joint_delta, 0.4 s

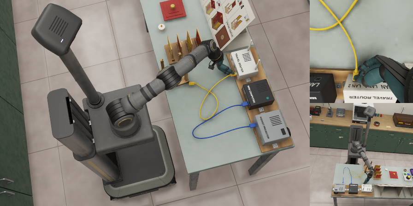R joints -11 66 28 61 110 -55 110, 640 140 43, 70 -63 -33, -13 34 -93, 6, tips 17 32 104, 20 51 106, 9 50 106. Torso joints 584. Base. Camera 193 -569 1705, 1 37 -93, 97 -24 -8

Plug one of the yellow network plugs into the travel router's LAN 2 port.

R503515503470501503473494t500527486i497482493m496485492 B500500500
